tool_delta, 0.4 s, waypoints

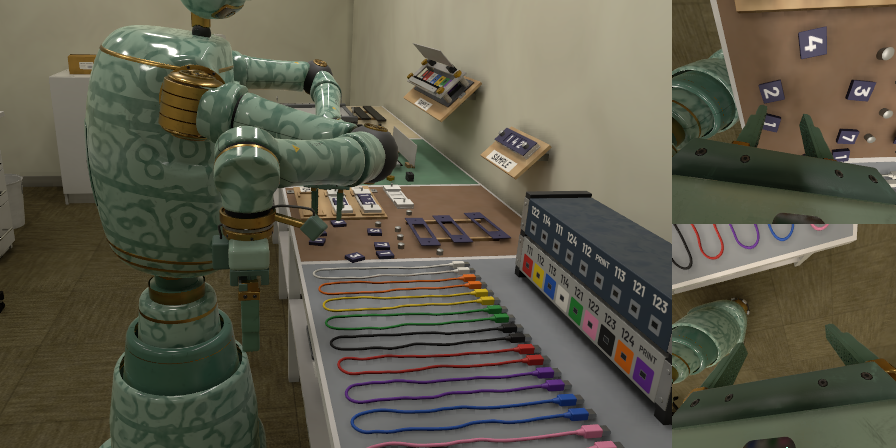R -102 398 718, 0 100 0, 15 0 -99, 110. L -7 496 1421, 1 100 1, 99 -1 -13, 47. Base. Camera 557, 1 34 94, 100 -3 0

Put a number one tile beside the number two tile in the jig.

R500500500500500500500 L456483512501499505500 B500500500
